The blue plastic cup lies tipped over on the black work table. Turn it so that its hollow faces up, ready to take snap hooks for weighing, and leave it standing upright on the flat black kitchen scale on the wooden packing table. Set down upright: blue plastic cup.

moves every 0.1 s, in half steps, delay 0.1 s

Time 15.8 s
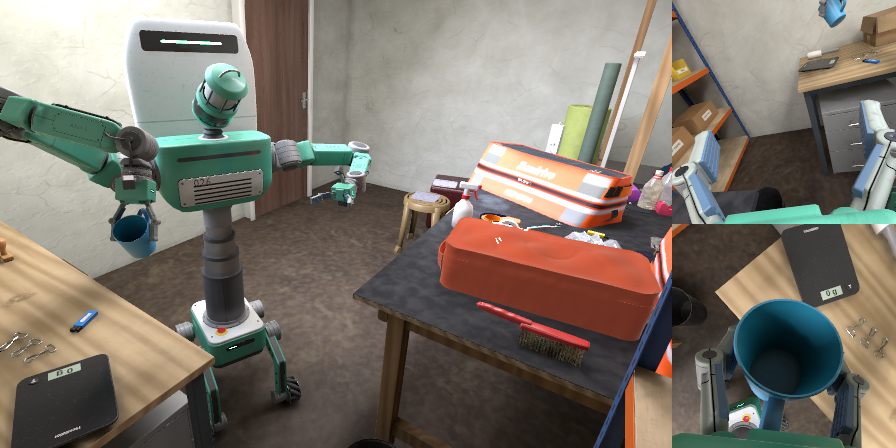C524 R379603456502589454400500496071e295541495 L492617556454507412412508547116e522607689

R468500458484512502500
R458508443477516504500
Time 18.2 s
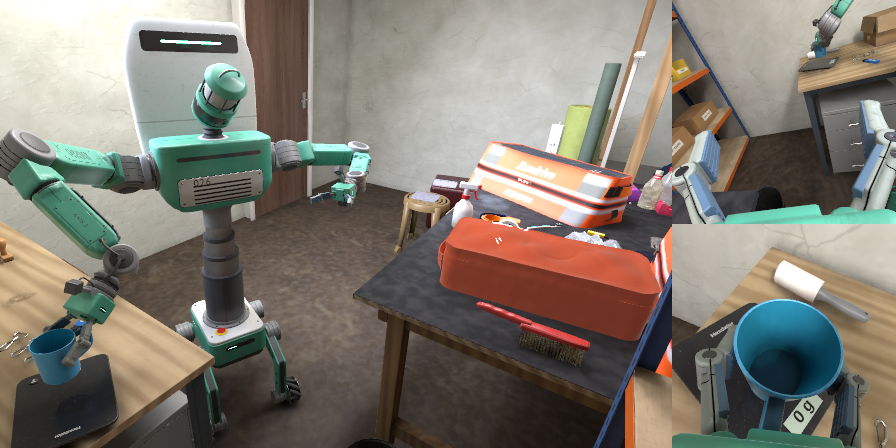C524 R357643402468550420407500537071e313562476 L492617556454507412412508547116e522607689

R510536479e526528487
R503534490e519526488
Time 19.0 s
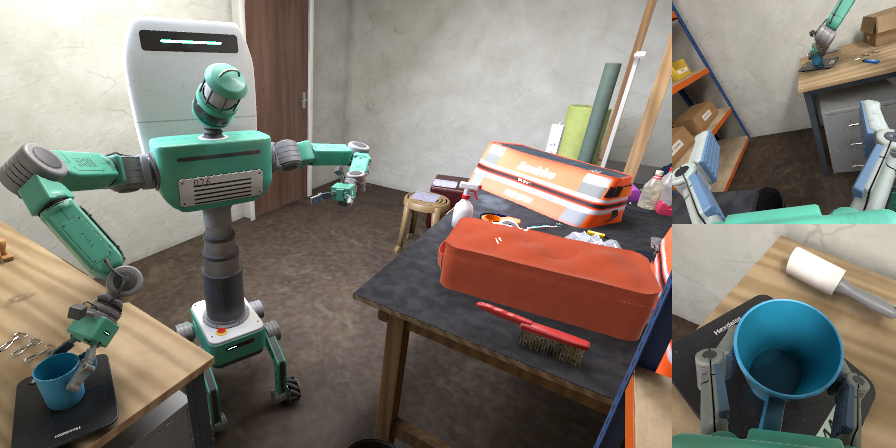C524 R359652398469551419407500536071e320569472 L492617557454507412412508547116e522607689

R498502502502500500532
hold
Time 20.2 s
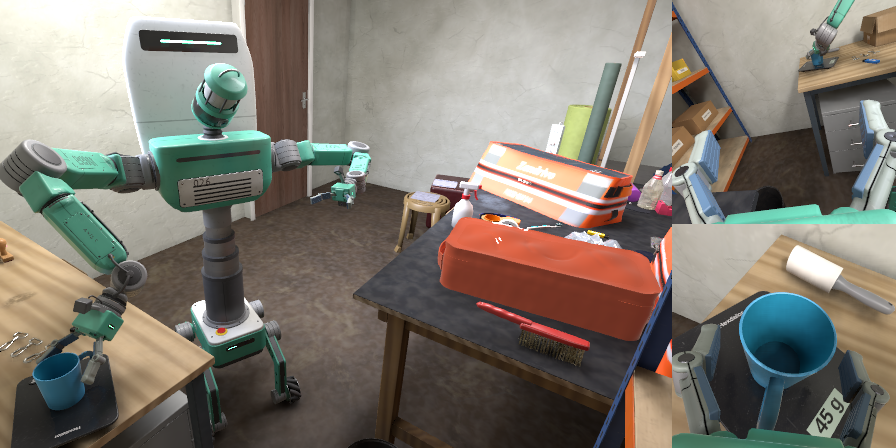C524 R362648404469551419407500536104e319566474 L492617556454507412412508547116e522607689

R524440569510500497500e488458519
R525436565521500492500e477456522
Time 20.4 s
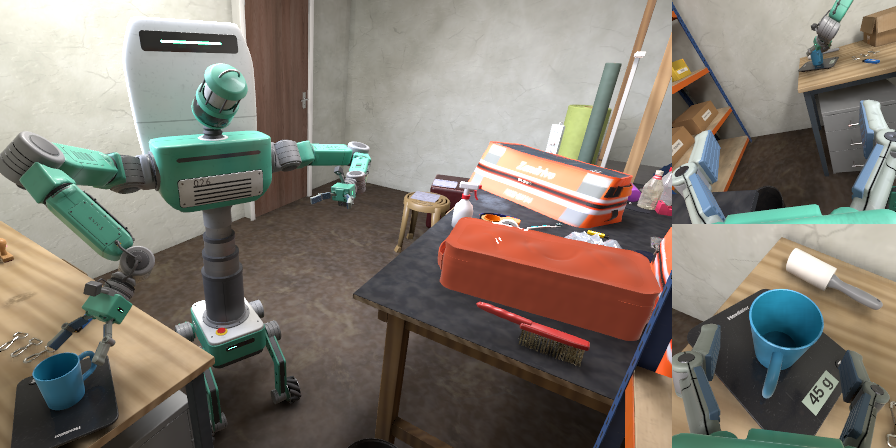C524 R364644410470552420407500536104e318563475 L492617556454507412412508547116e522607689

R521434561529502489500e467458524
R518432556532502487500e467462524
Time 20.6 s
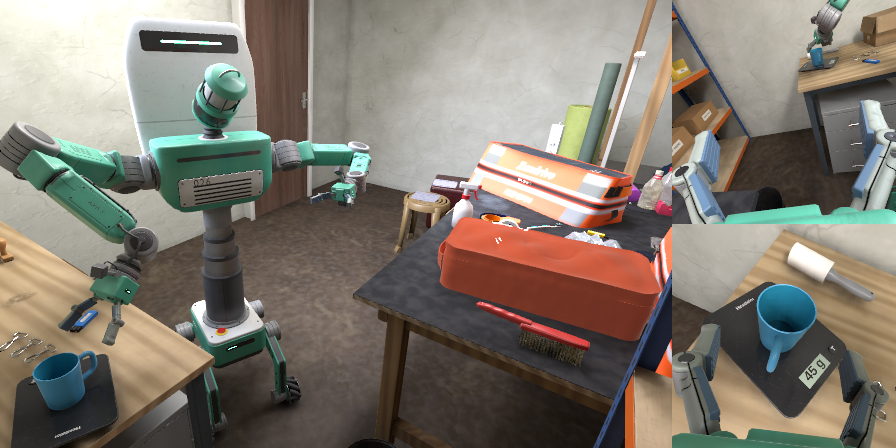C524 R367635418472562427407500536104e314556479 L492617556454507412412508547116e522607689

R515436548529500489500e469468523
R512440538527500491500e476476517
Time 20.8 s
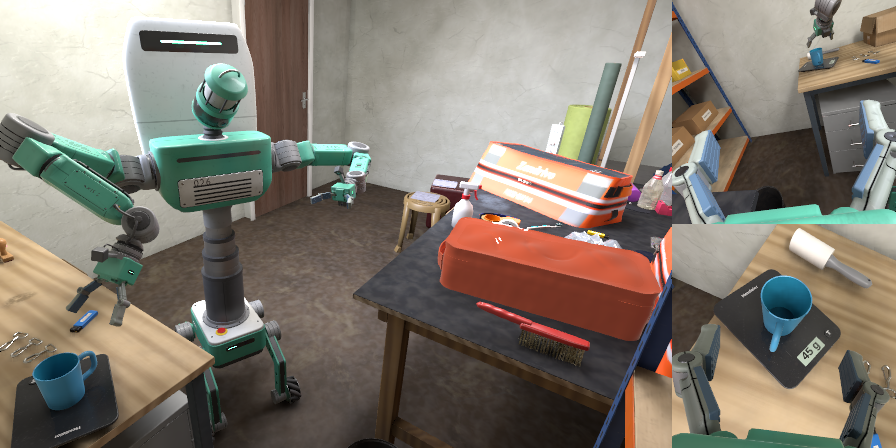C524 R369630422474569432407500536104e312554480 L492617557454507412412508547116e522607689

R507456523519500492500
R503478510
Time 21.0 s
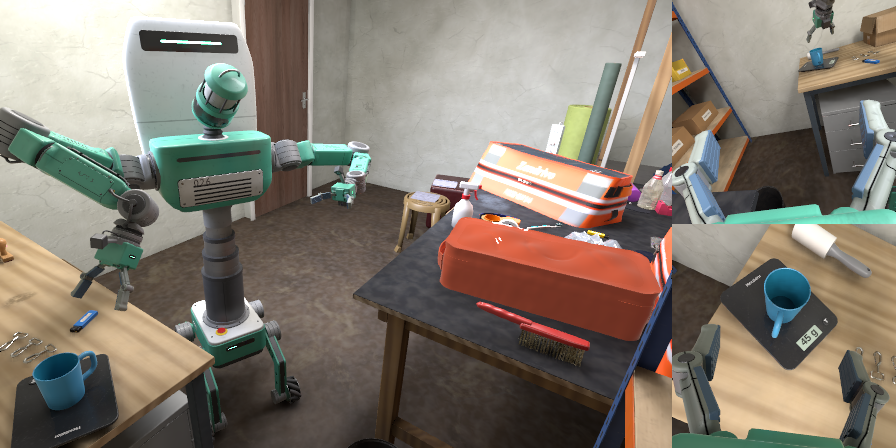C524 R370624426477576439407500536104e308551483 L492617557454507412412508547116e522607689

hold
R498498500502500500500
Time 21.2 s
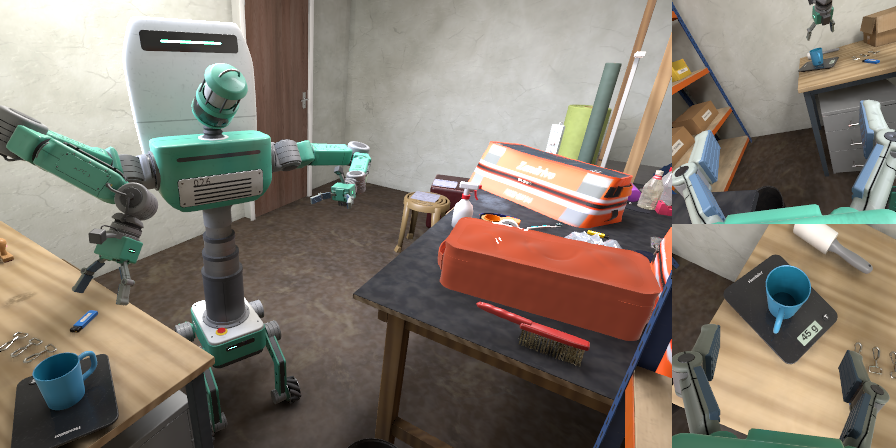C524 R370623426477577440407500536104e307550483 L492617557454507412412508547116e522607689

hold
hold
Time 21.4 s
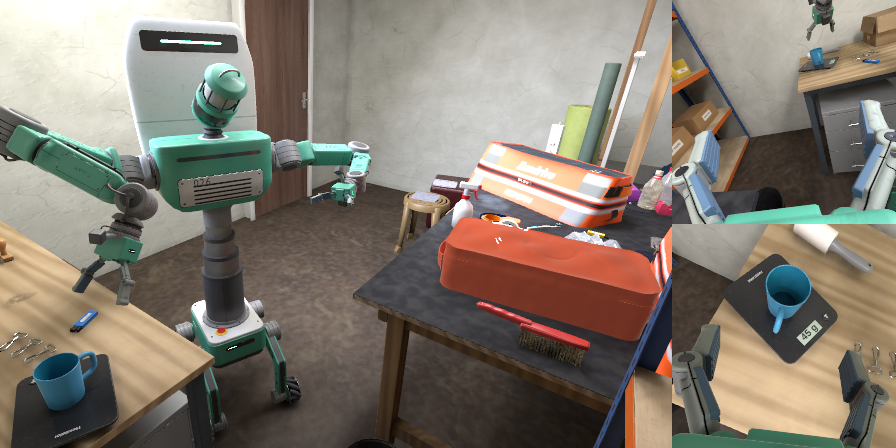C524 R371623426477577441407500536104e307550483 L492617556454507412412508547116e522607689

hold
hold
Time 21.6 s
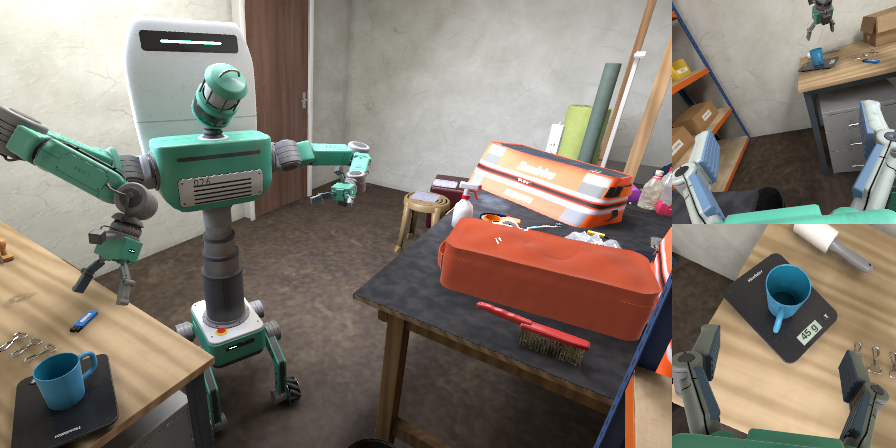C524 R370623426477577441407500536104e307550483 L492617556454507412412508547116e522607689

hold
hold
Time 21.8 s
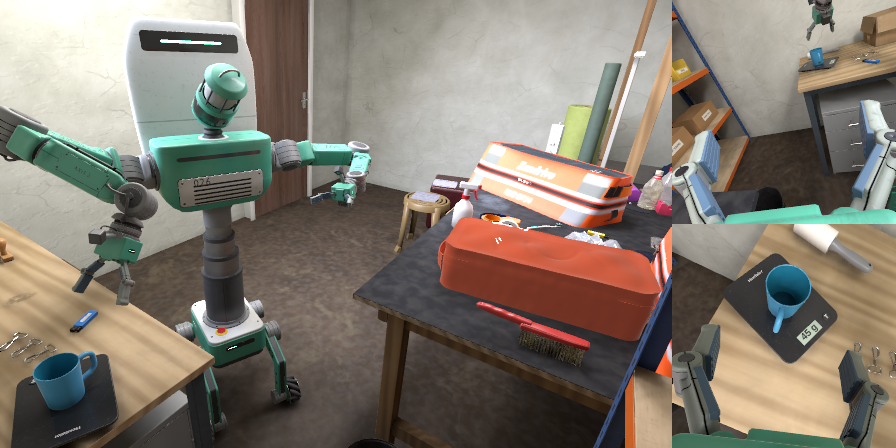C524 R370623426477577441407500536104e307550483 L492617556454507412412508547116e522607689

hold
hold
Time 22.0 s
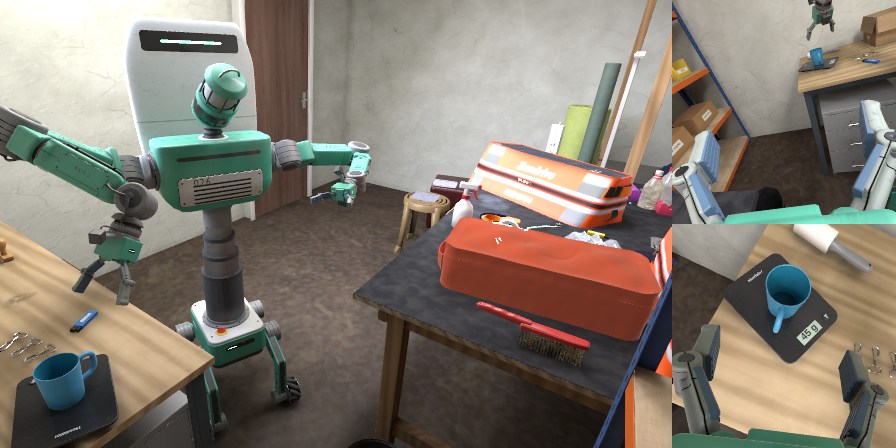C524 R370623426477577441407500536104e307550483 L492617556454507412412508547116e522607689

hold
hold
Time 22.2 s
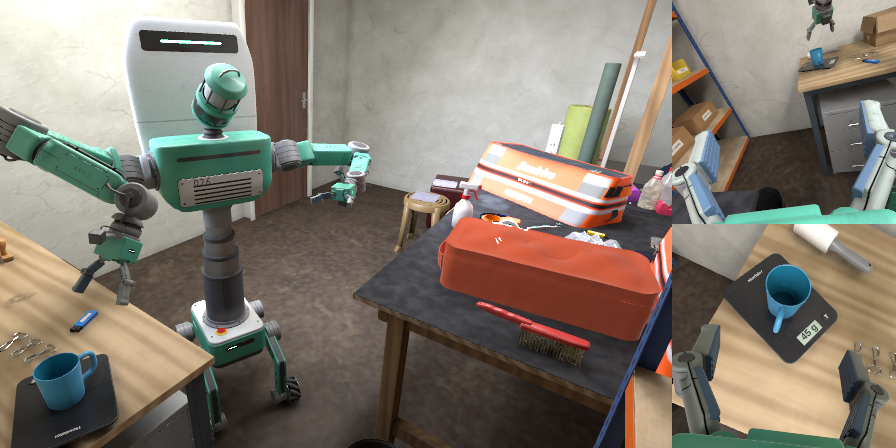C524 R370623426477577441407500536104e307550483 L492617556454507412412508547116e522607689

done
